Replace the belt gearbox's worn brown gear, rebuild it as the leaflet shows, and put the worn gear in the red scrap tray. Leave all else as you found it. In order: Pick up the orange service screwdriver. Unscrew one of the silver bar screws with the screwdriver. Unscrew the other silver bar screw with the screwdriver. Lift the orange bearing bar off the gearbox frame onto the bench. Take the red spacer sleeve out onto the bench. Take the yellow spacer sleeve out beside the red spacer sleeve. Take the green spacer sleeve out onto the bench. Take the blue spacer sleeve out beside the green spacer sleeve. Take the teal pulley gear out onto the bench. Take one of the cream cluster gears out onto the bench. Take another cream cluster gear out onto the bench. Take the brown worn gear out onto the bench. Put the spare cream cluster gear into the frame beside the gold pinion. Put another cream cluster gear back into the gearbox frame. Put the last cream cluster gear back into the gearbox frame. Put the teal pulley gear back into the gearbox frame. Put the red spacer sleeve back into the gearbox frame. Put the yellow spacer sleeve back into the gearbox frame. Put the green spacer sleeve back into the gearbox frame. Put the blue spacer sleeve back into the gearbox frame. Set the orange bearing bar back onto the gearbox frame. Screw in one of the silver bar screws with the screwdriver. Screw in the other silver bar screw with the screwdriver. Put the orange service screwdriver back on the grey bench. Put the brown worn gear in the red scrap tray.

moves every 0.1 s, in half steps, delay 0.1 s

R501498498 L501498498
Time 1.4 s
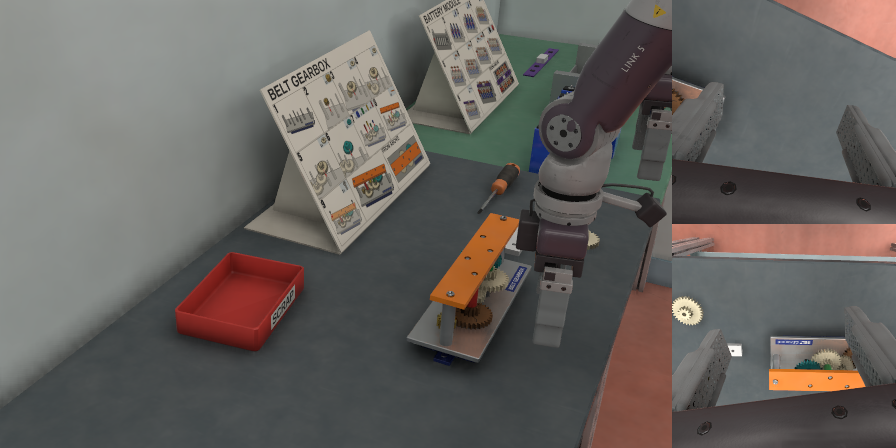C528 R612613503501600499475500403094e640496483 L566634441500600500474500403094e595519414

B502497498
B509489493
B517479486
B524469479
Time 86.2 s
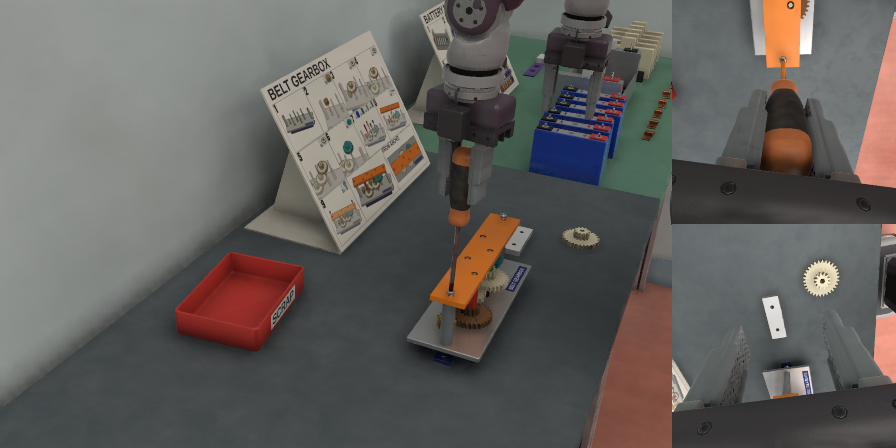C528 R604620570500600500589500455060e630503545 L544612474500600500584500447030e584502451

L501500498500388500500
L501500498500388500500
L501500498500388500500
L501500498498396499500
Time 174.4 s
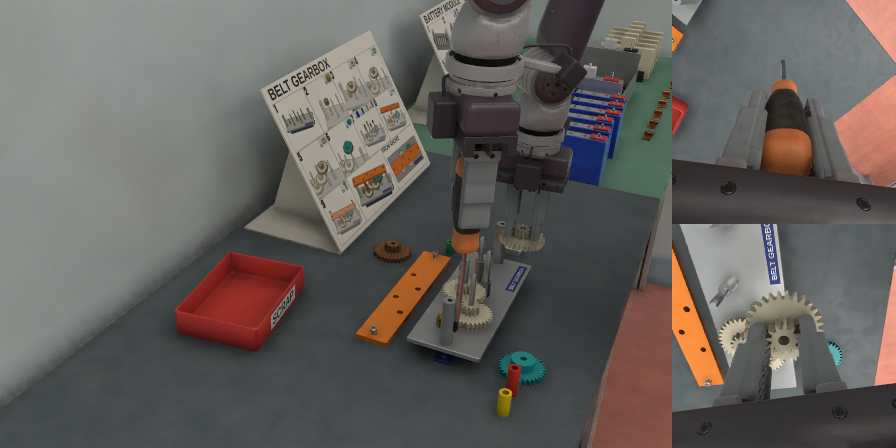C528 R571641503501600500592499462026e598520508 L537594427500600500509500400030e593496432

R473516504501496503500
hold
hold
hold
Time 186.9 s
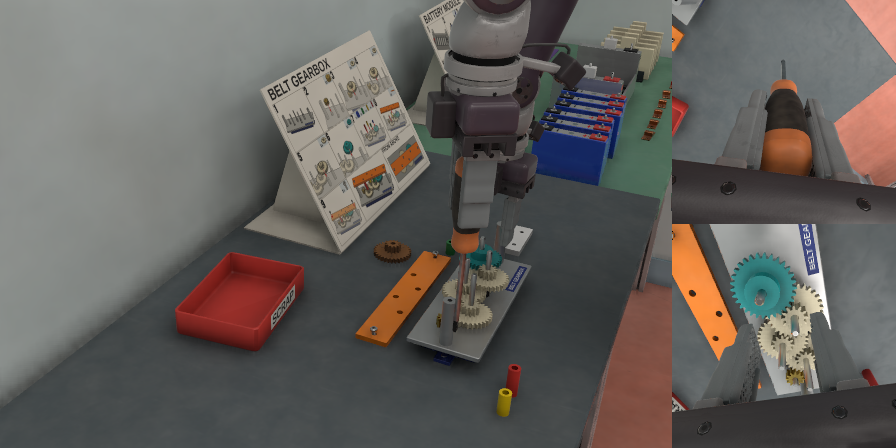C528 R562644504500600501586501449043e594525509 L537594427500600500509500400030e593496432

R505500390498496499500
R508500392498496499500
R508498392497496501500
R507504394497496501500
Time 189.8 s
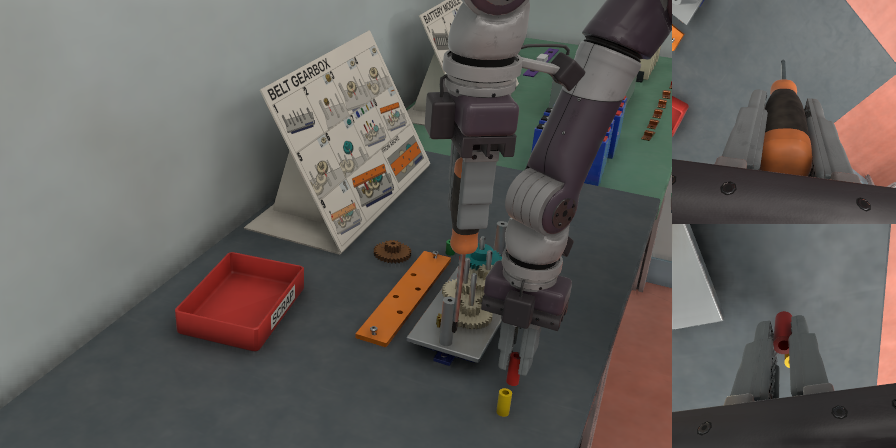C528 R564661456500600500589500455015e595545477 L537594427500600500509500400030e593496432

R498402521
R490412539
R481440567
R475470590
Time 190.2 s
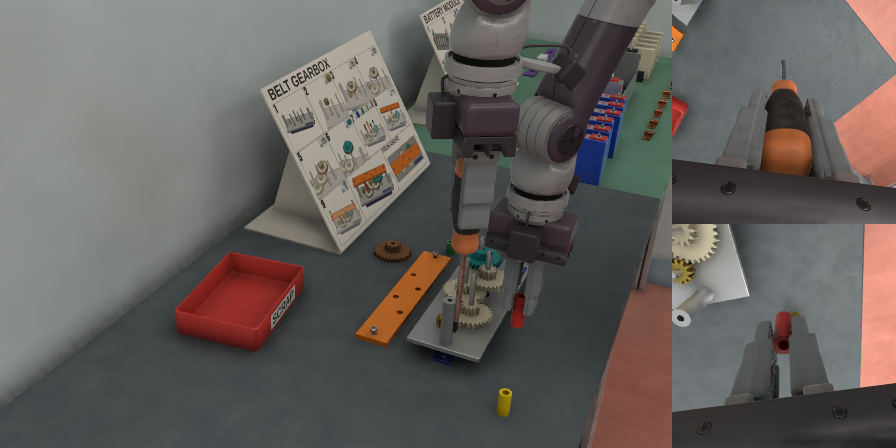C528 R563641461500600499589500455015e600529483 L537594427500600500509500400030e593496432

R471490599
R473500597502500501500
R480512576
R489522548
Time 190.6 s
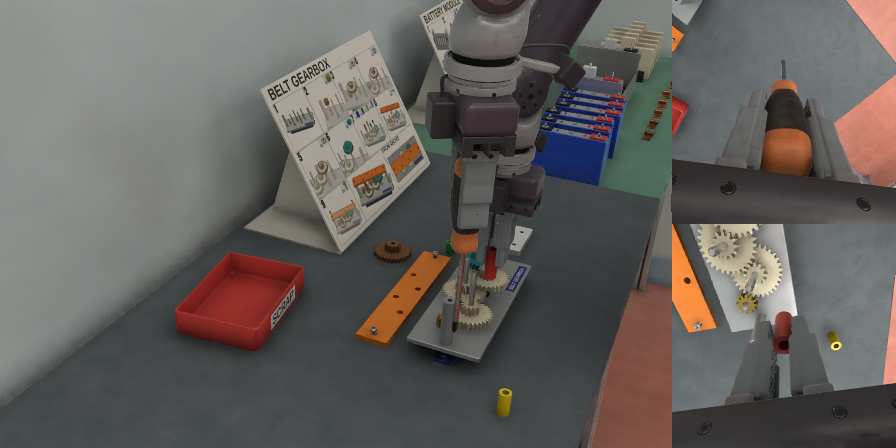C528 R557638481500600499589499455015e596525496 L537594427500600500509500400030e593496432

R495518525
hold
hold
hold
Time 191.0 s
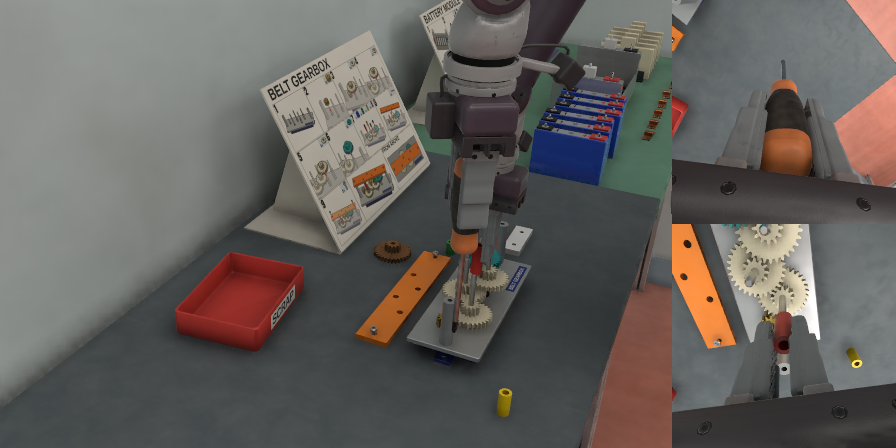C528 R555641487500600500589500455015e594527499 L537594427500600500509500400030e593496432

hold
R501500503
R501504503
R502508501
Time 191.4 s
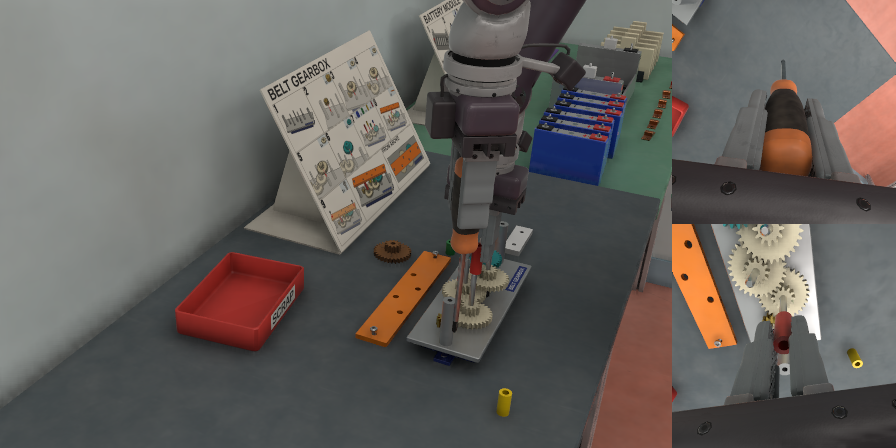C528 R555641487500600500589500455015e594527499 L537594427500600500509500400030e593496432

R503508502
R503508502
R503508499
R503508499
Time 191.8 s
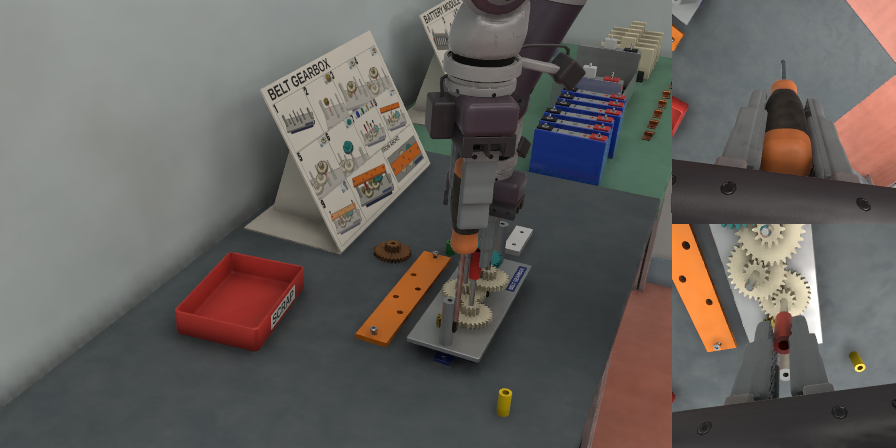C528 R554644488500600500589500455015e593529499 L537594427500600500509500400030e593496432

R502508501
R503510502
R503510502
R502508501
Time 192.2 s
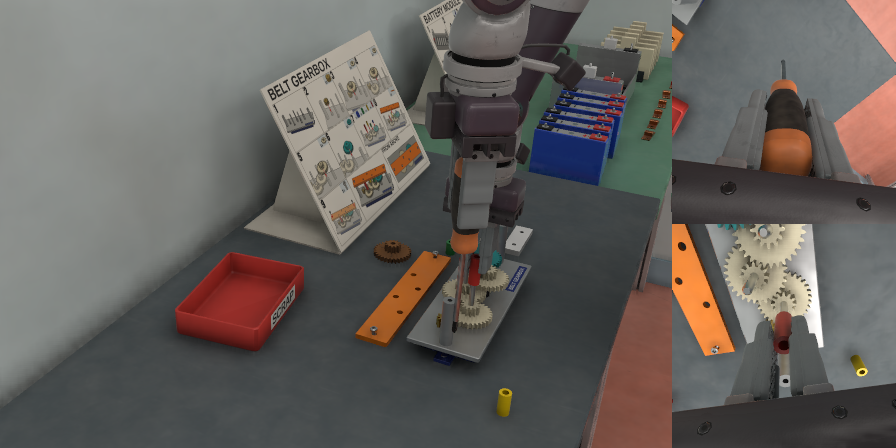C528 R555646488500600500589500455015e592531499 L537594427500600500509500400030e593496432

R503508499
R503508499
R503510502
R503510502
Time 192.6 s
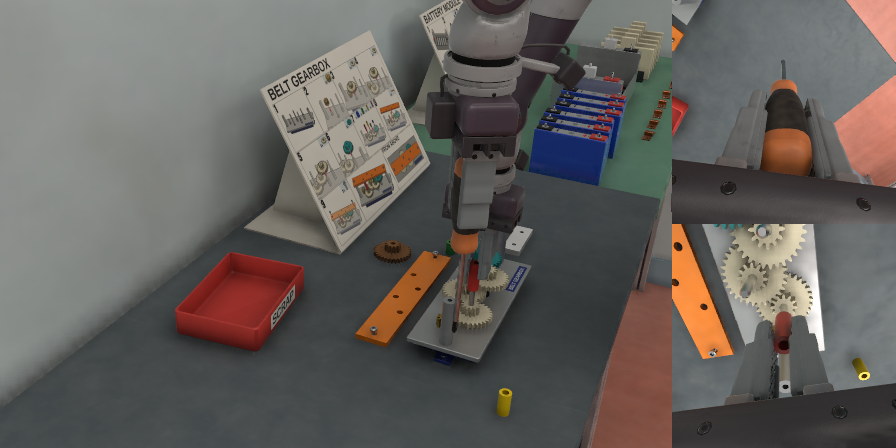C528 R554648487500600500589500455015e591532499 L537594427500600500509500400030e593496432

R502508501
R503508499
R503508499
R502508501
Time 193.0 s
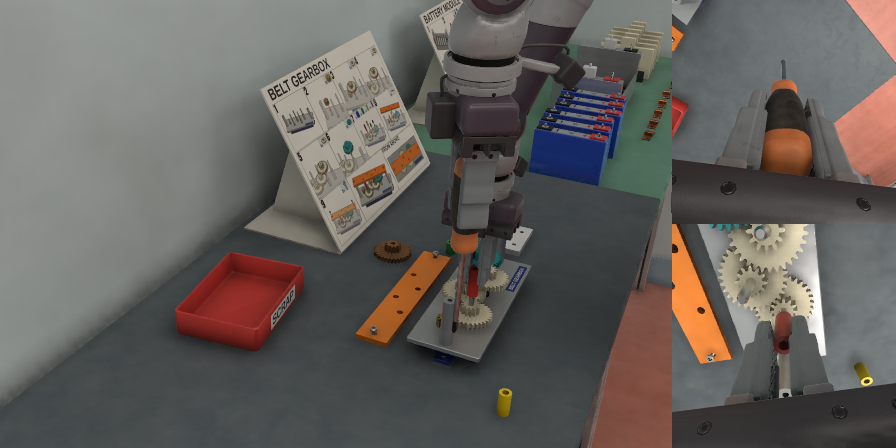C528 R555651487500600500589500455015e590534498 L537594427500600500509500400030e593496432

R503508502
R503508502
R502508501
R503508499
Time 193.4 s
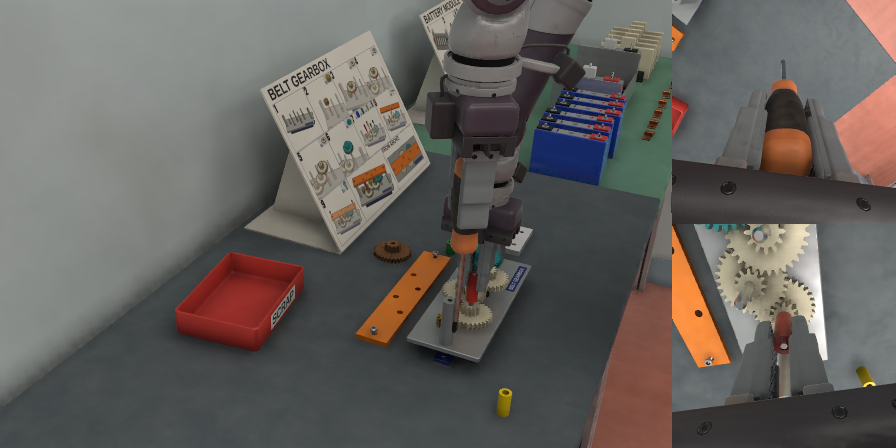C528 R554653488500600500589500455015e590536498 L537594427500600500509500400030e593496432

R503508499
R503510502
R503508502
R503508502
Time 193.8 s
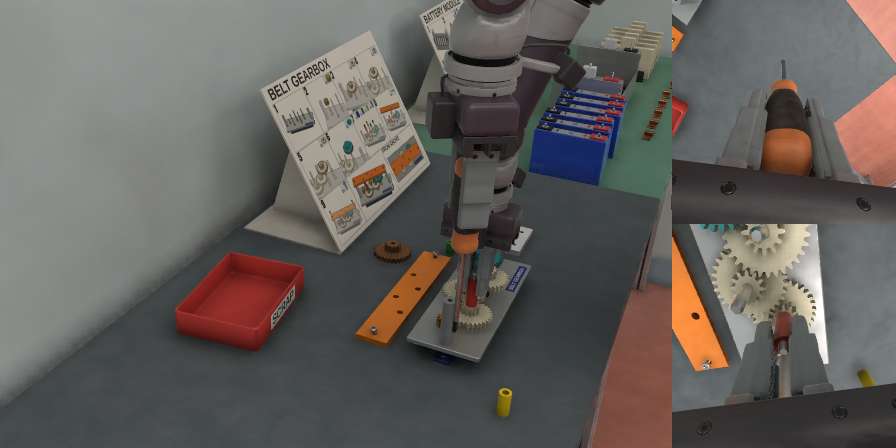C528 R555655487500600500589500455015e589538498 L537594427500600500509500400030e593496432

R502498501
hold
hold
hold
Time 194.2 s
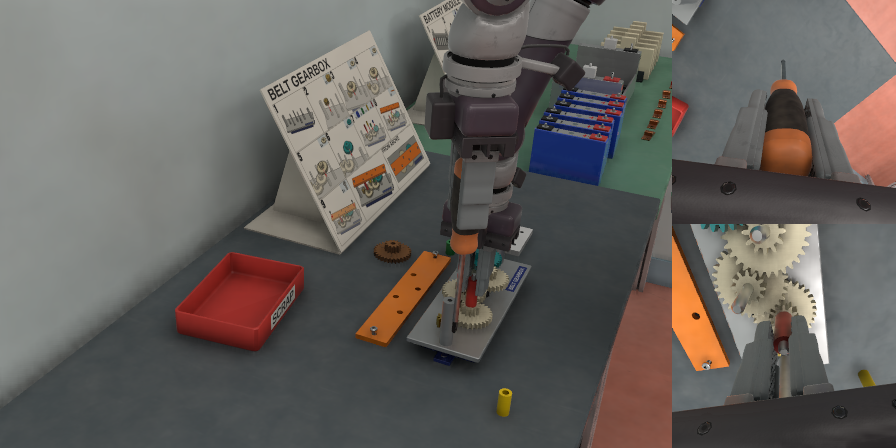C528 R554655487500600500589500455015e589538498 L537594427500600500509500400030e593496432

hold
hold
R502498501500500500515
hold
